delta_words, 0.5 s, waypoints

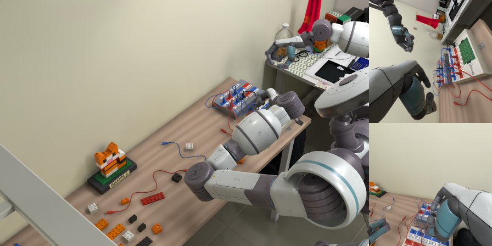R 389 1288 1747, -38 82 -43, -75 0 66, 7, tips 24 39 134, 26 77 135, 9 54 93. L 288 1367 1556, -65 72 24, -21 14 -97, 6, tips 24 -39 133, 26 -77 135, 9 -54 93. Camera 1560, -1 68 73, 100 1 0

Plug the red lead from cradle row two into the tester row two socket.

R right 0 tipaway 0 open 1t500500500i500500500m500500500 L left 152 up 36 near 139 tipnear 6 ccw 1 tipright 14 close 1t500500500i500500500m500500500
